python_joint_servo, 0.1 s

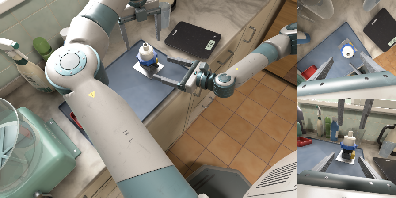R joints 58 38 -93 127 -21 -69 -93, 632 -47 1001, 90 36 -23, 38 -93 0, 99. L joints 98 7 -89 64 97 -95 -140, 707 -9 1122, -1 0 -100, -29 -96 0, 110. Torso joints 772. Base. Camera 217 255 1650, 44 -22 -87, -57 -82 -8
right.servo_j([1.005, 0.659, -1.620, 2.219, -0.368, -1.200, -1.624])
right.gripper.move(0.099)
left.servo_j([1.715, 0.118, -1.558, 1.115, 1.689, -1.660, -2.437])
left.gripper.move(0.110)
torso.move(0.772)
base.move(0.000, 0.000, 0.000)

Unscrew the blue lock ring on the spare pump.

right.servo_j([1.012, 0.593, -1.591, 2.218, -0.261, -1.367, -1.648])
left.servo_j([1.708, 0.091, -1.552, 1.085, 1.670, -1.662, -2.633])
